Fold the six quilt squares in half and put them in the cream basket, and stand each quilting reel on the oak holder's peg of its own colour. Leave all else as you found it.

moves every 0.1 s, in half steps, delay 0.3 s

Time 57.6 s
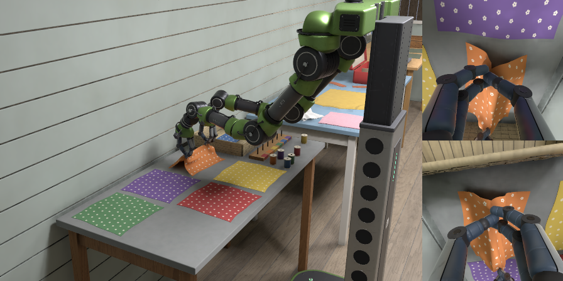C521 R495706798500600500585500447000t500502639i512505642m488497645e592656762 L469706759500600500415500553000t500493640i512486643m488496645e547655689

R500428500 L500430500
R498432499 L500432500
R497436501502500501500 L497436501501500503500
R493438503502500504500 L494438501502500504500
R487440506503498507500 L487440506503500507500
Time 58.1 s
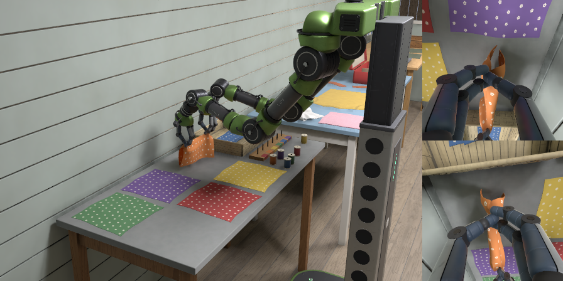C521 R495692799500600500585500447000t500502639i512505642m488497645e590655762 L469692759500600500415500553000t500493640i512486643m488496646e546654690

R478442512505498508500 L480442509505498508500
R468444517506498509500 L470444514505498508500
R460448522506498509500 L462446518506498509500
R450448525506498509500 L453448525506498509500
R449452527506498509500 L449452527505498510500
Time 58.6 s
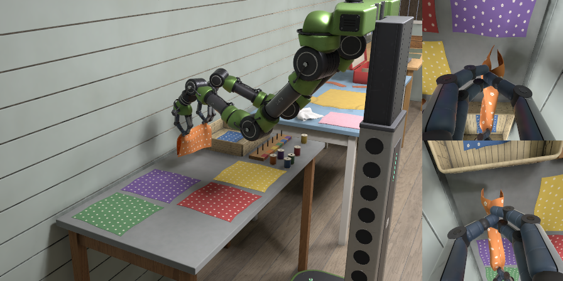C521 R492680800496600502585504447000t500502639i512505642m488497645e587652763 L467680760496600502415496553000t500493640i512486643m488496646e544652692

R450458525506498509500 L453458525506498509500
R457468522505500508500 L460466522505498508500
R468476517503500507500 L471474515
R479484510 L479484510502500504500
R490490505 L490490505
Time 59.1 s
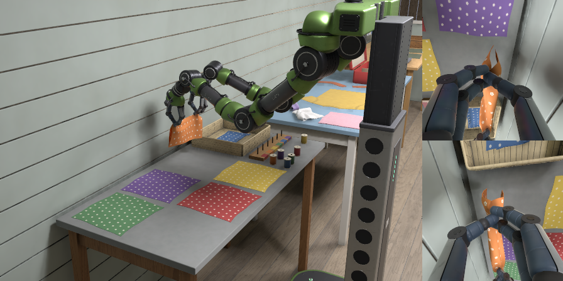C521 R481670805490599506585511449000t500502639i512504642m488497645e580645766 L456670765490599506415489551000t500493640i512486643m488496646e538645696

hold
R500496500
hold
hold
R503498499
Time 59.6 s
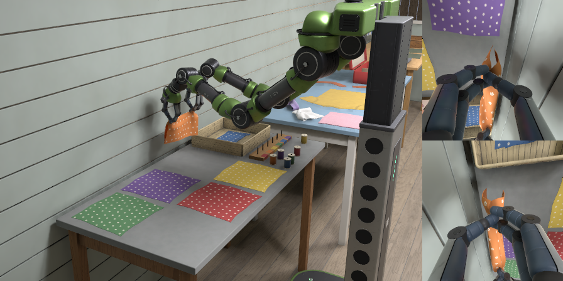C521 R477668807488599507585514449000t500502639i512504642m488497645e577641767 L453668767488599507415486551000t500493640i512486643m488496646e536641698

hold
hold
hold
hold
hold
hold
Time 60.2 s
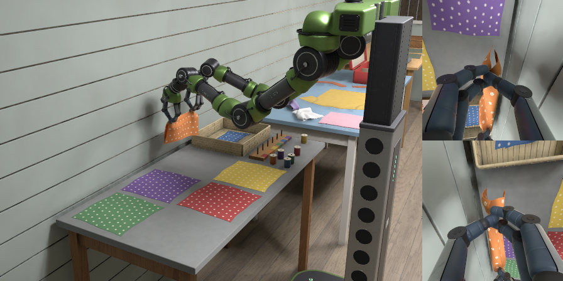C521 R477668807488599507585514449000t500502639i512504642m488497645e577641768 L453668767488599507415486551000t500493640i512486643m488496646e536641698

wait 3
B500496500
B500488500
B500476500
B500466500
B500456500
B500448500
B500440500
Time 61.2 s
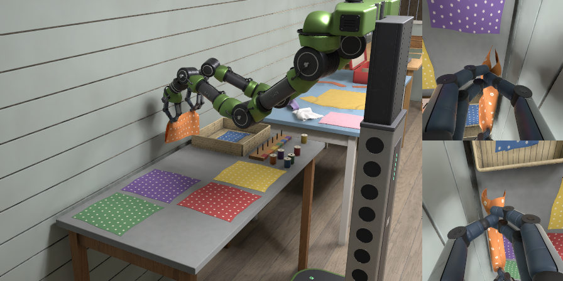C521 R479668810489599507585514449000t500502639i512504642m488497645e579641771 L454668770489599508415486551000t500493640i512486643m488496646e538641702

B500436500
B500432500
B500431499
B500431499
B500433499
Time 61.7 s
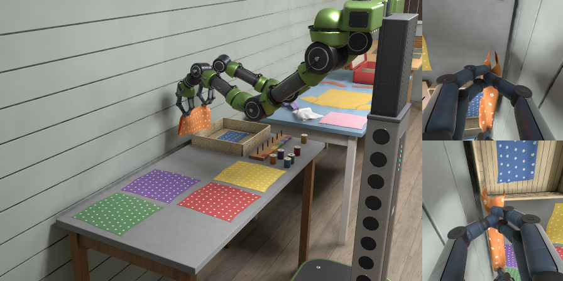C521 R493668835488599507585514449000t500502639i512504642m488497645e593641795 L469668794488599507415486551000t500493640i512486643m488496646e552641725

B500436500
B500441500
B500448500
B500457500
B500467500
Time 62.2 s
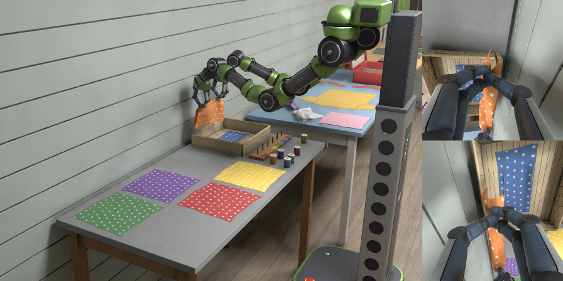C521 R512668865488599507585514449000t500502639i512504642m488497645e611641825 L487668825488599507415486551000t500493640i512486643m488496646e570641755

L498498492 B500477500
B500488500
hold
hold
hold
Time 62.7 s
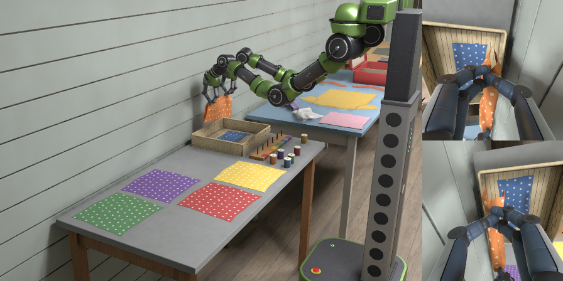C521 R522668883488599507585514449000t500502639i512504642m488497645e622641843 L497668842488599507415486551000t500493640i512486643m488496646e580641773

hold
hold
hold
hold
hold
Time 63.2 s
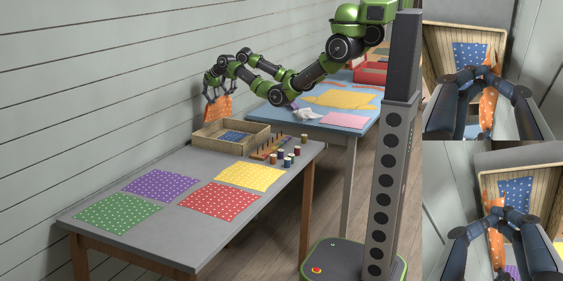C521 R522668883488599507585514449000t500502639i512504642m488497645e622641843 L498668842488599507415486551000t500493640i512486643m488496646e581641774

R501500498 L499500497
R494508501 L494510501
R488520507 L488520504
R482536510501500503500 L483536508501500503500
R481548511502500504500 L480546509502500504500
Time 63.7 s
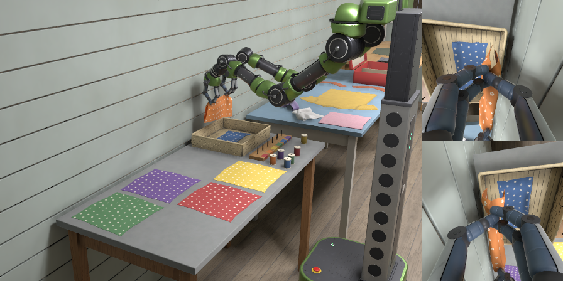C521 R522668883488599507585514449000t500502639i512504642m488497645e622641843 L498668843488599507415486551000t500493640i512486643m488496646e581641774

R483554508 L483554508
R487554506502500504500 L487554506502500504500
R493552503502500504500 L492552502502500504500
R500550500502500504500 L498550499502500504500
R507548497504500505500 L505546496504500505500
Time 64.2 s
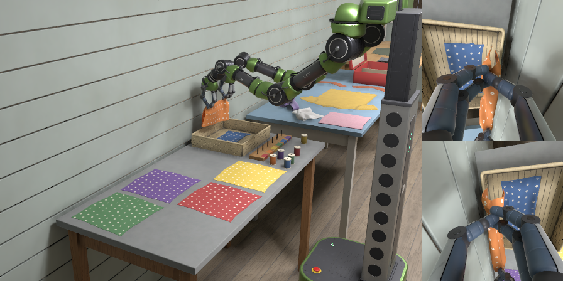C521 R519675885487599508585515449000t500502639i512504642m488497645e621640844 L494675845487599508415485551000t500493640i512486643m488496646e580640774

R513544491506500506500 L513544491505500508500
R524542485505500508500 L524542485506500509500
R536540478506500509500 L536542478506500509500
R541540474505500510500 L542540475506500509500
R543538473505500510500 L543538473505500510500
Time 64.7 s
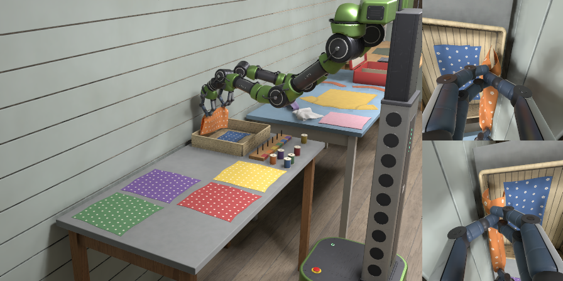C521 R518686886484598509584518449000t500502639i512504642m488497645e623643843 L493686845484598509416482551000t500493640i512486643m488496646e581643772

R542538475505500510500 L542538475505500510500
R541538477508500510500 L541538477507500512500
R540538476508500510500 L540538476507500512500
R540538476507500512500 L540538476507500512500
R540536476507500512500 L541536474507500512500
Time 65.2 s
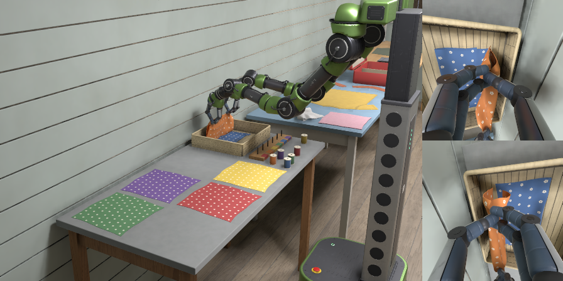C521 R525694881478597513583526450000t500502639i512504642m488497645e635654838 L501694840478597513417474550000t500493640i512486643m488496646e591654765

R541536477507500512500 L541536474507500512500
R542536475507500512500 L542536475507500512500
R541536474507500512500 L542536475507500512500
R541536474509498513500 L542536475507500512500
R542534475509500513500 L542534475507500512500
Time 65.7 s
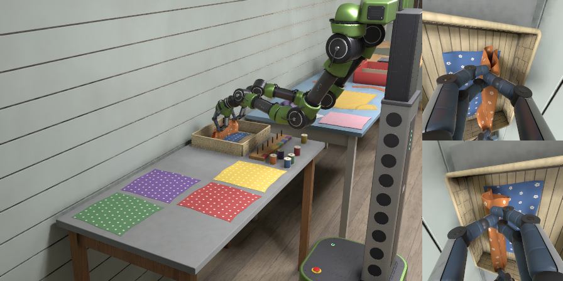C521 R533702876470594518580535452000t500502639i512504642m488497645e647663833 L509702836470594518420465548000t500493640i512486643m488496646e602663757

R542534475507500512500 L541534474508500510500
R543534473505500510500 L541534474506500509500
R543534473505500508500 L542534472506500509500
R542532475505500508500 L542532475505500508500
R537526479 L539528477503500507500
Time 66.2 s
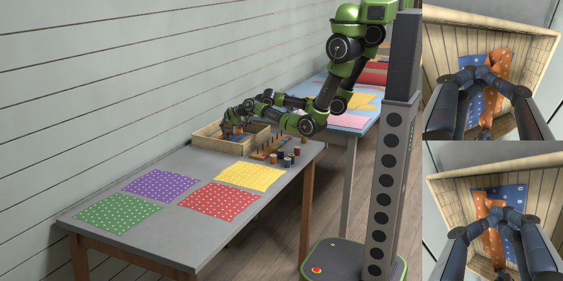C521 R541709872463590522577543454000t500502639i512504642m488497645e660669828 L516709831463590522423457547000t500493640i512486643m488496646e612669748

R531522482502500504500 L531522482502500504500
R523514486 L523514486
R516512489502500501500 L516510489502500501500
hold
hold
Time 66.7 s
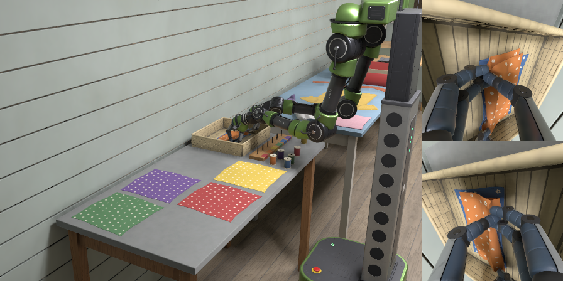C521 R549716867458587525575549455000t500502639i512504642m488497645e670672825 L525716826458587525425451545000t500493640i512486643m488496646e620672740

hold
hold
Rt500515490i500489494m500482488 Lt500482487i500511496m500521488
Rt500497500i500503500m500502497 Lt500503498i500501499m500503496
Rt500475506i500520504m500522502 Lt500523504i500488503m500481501
Rt500471506i500525504m500528502 Lt500535505i500484503m500479501
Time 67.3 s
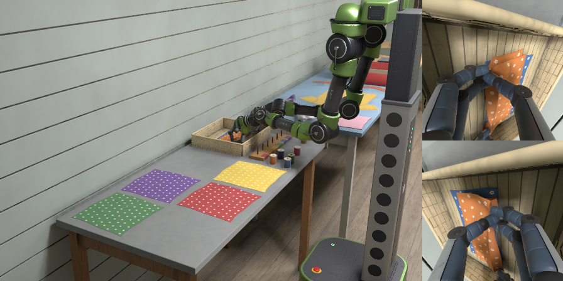C521 R551718866457587526574550455000t500502639i512504642m488497645e672673824 L527718825458587526426450545000t500493640i512486643m488496646e622673739

Rt500470506 Lm500477502
Ri500512501m500518501 Lt500521502m500484501
Rm500510500
Lt500504500
hold
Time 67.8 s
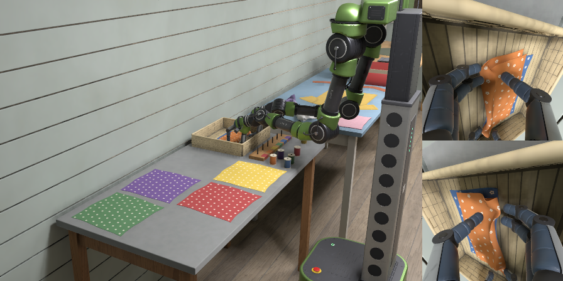C521 R551718866458587526575550455035t500473645i512527646m488523647e672673824 L527718825458587526426450545035t500525645i512472646m488476646e622673739

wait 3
R501496498
L501496498
R501494498 L501494498
R503492499 L501492498
R503492499 L503492499
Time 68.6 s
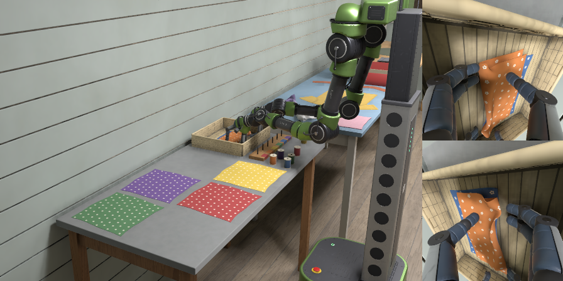C521 R551718866458587526575550455045t500469645i512530646m488530646e672673824 L527718825458587526426450545045t500531645i512470646m488469647e622673739

R503492499 L503490499
R501490498 L503490499
R501490498 L500490500
R501488498 L500488500
R503486499 L500486500
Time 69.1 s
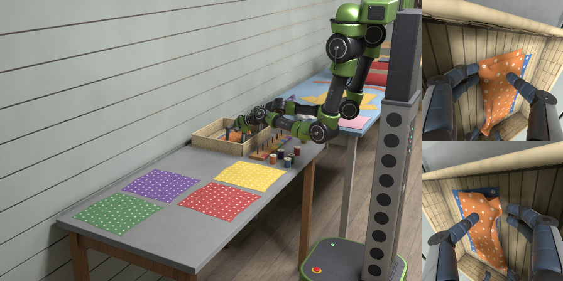C521 R551716866457587526574550455045t500469645i512530646m488530646e672673824 L527716825458587526426450545045t500531645i512470646m488469647e622673738

R502482501498500499500 L501482498
R502474501498500496500 L501476498498500496500
R500464500494500491500 L500464500494500491500
R497452501493500486500 L497452501490500486500
R493442503487500480500 L496442502487500480500
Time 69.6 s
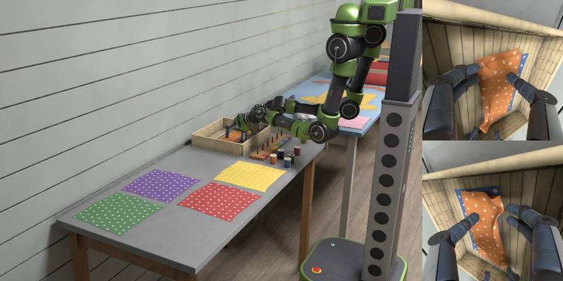C521 R551714866458587525575549455045t500469645i512530646m488530646e672673824 L527714825458587526426450545045t500531645i512470646m488469647e622673739

R490432505485500476500 L491432506485500476500
R486426507482500472500 L487426509483500470500
R481424511482500469500 L481422514482500469500
R476426515480500468500 L476426515480500468500
R472434518480500468500 L472434518480500468500
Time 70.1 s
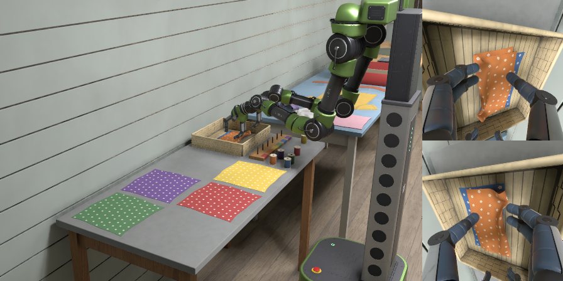C521 R550705866467592520579539452045t500469645i512530646m488530646e666671826 L526705825467592520421461547045t500531645i512470646m488469647e617671743

R470444517482500469500 L469444518481500471500
R473456516484500473500 L473456516484500473500
R478466512488500478500 L478466512487500480500
R485476509491500485500 L485476509489500484500
R492484505493500488500 L492484505493500488500
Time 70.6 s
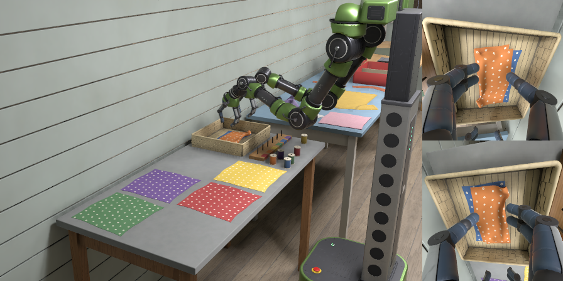C521 R545690869490599506585511449045t500469645i512530646m488530646e647663833 L520690829490599506415488551045t500531645i512470646m488469647e602663757

hold
hold
L501498498
hold
hold
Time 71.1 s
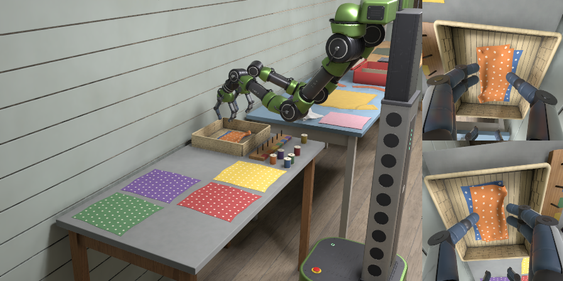C521 R542687871500600500586500448045t500469645i512530646m488530646e637656837 L518687830500600500414500551045t500531645i512470646m488469647e593656764

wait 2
B500503500
B500510500
R501498498 B500518500
B500525500
B500532500
B500538499
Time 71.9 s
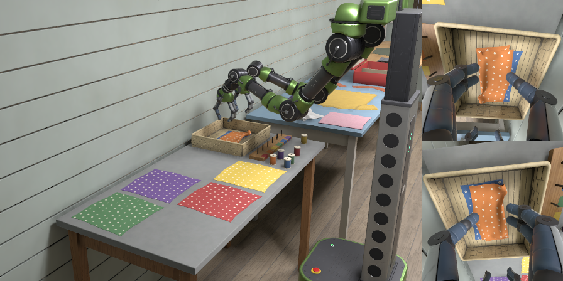C521 R542687870500600500586500448045t500469645i512530646m488530646e636656836 L517686829500600500414500551045t500531645i512470646m488469647e592656763

B500545499
B500550500
B500556500
B500560500
B500565499
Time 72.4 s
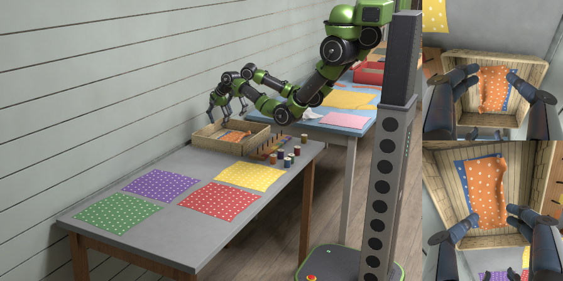C521 R533687855500600500586500448045t500469645i512530646m488530646e627656821 L508687815500600500414500551045t500531645i512470646m488469647e584656748

B500568499
B500572499
B500574500
B501575500
B501575500
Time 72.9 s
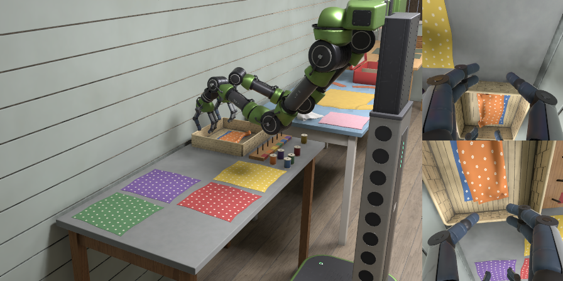C521 R515687826500600500585500448045t500469645i512530646m488530646e611656794 L491687785500600500414500552045t500531645i512470646m488469647e567656721

B500575499
B500575499
B500574500
B500571500
B500568500
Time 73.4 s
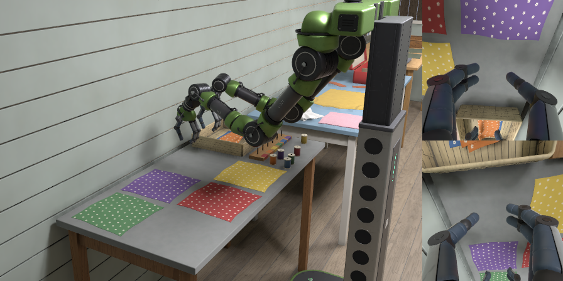C521 R495687793501600500585500448045t500469645i512530646m488530646e591656761 L470687752500600500414500552045t500531645i512470646m488469647e547656689

B500564499
B500560499
B500555499
B500551500
B500545500
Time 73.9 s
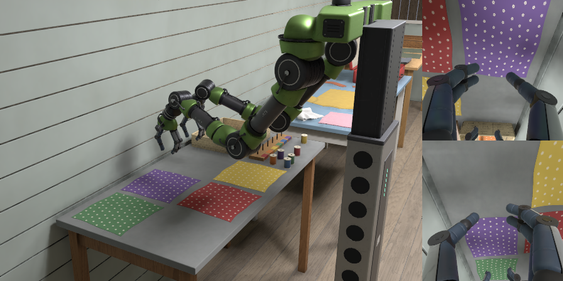C521 R477687762501600500585500448045t500469645i512530646m488530646e572656730 L452687722500600500415500552045t500531645i512470646m488469647e529656658

B500538500
B500531500
B500524500
B500517500
B500509500
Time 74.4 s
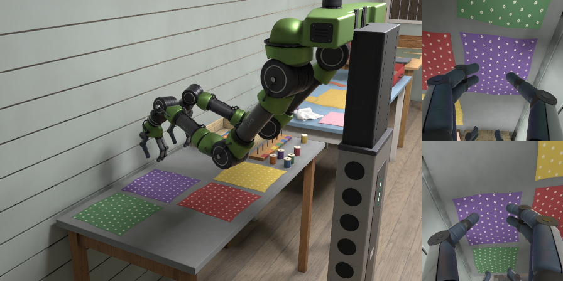C521 R465686742501600500585500448045t500469645i512530646m488530646e560656709 L440687701500600500415500552045t500531645i512470646m488469647e516656637

hold
hold
hold
hold
hold
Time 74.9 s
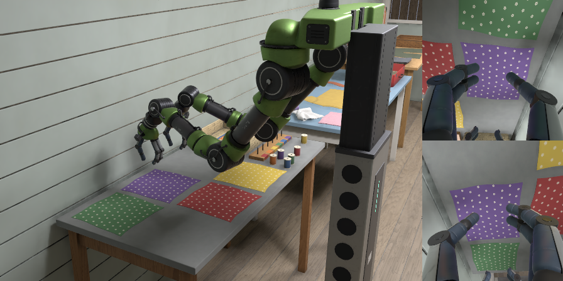C521 R462686737501600500585500448045t500469645i512530646m488530646e556656703 L437687697500600500415500552045t500531645i512470646m488469647e512656630

hold
R497512498 L499512502
R491528499 L496528507
R483552501500498500500 L492552512500498500500
R477566499 L491566513
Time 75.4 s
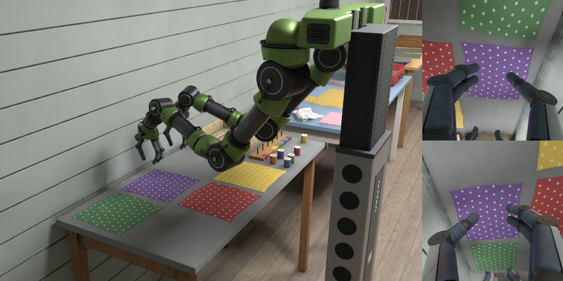C521 R462687737500600500585500448045t500469645i512530646m488530646e556656703 L437687697500600500415500552045t500531645i512470646m488469647e512656630

R477576499 L491578513
R478578498501498503500 L492580512
R484580499 L493580510502498501500
R487580499 L496580507
R491582499500498500500 L497580505
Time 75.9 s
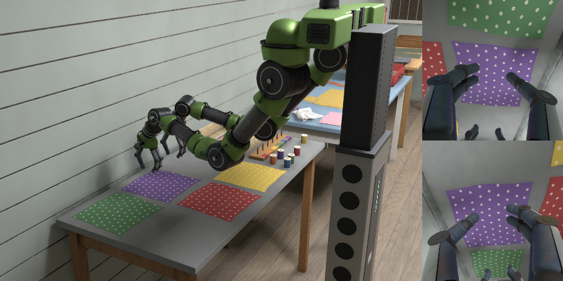C521 R458697738501600500586499449045t500469645i512530646m488530646e554655703 L435697699501600500414501551045t500531645i512470646m488469647e512656631

R497580498500498500500 L499578502499498502500
R499570497 L500570500
R501558498 L501558498
R503542499 L503542499502500501500
R503528499 L503528499
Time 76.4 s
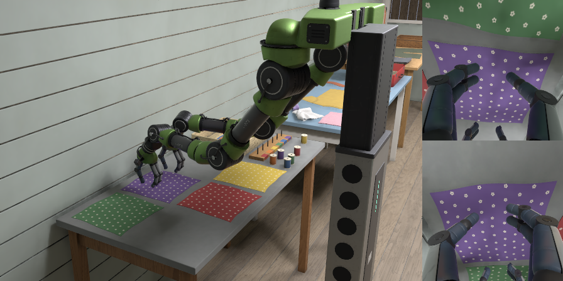C521 R455716738501600500586499450045t500469645i512530646m488530646e553654703 L434716701500600500414501550045t500531645i512470646m488469647e511655631

R503514499
hold
hold
L501502498
Li500499501
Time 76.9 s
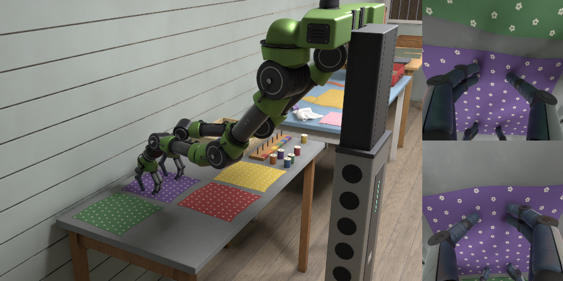C521 R455723738500600500587500450045t500469645i512531646m488531646e552653703 L434723701500600500413500550045t500531645i512470646m488469646e511654632

hold
Rt500504500i500495500m500495500 Lt500495500i500504500m500505500
Li500505500
Rt500504500
Rt500504500i500495500m500495500 Lt500495500i500505500m500505500
Rt500504500i500495500 Lt500495500m500505500
Rt500504500i500495500m500495500 Lt500495500i500501500m500505500
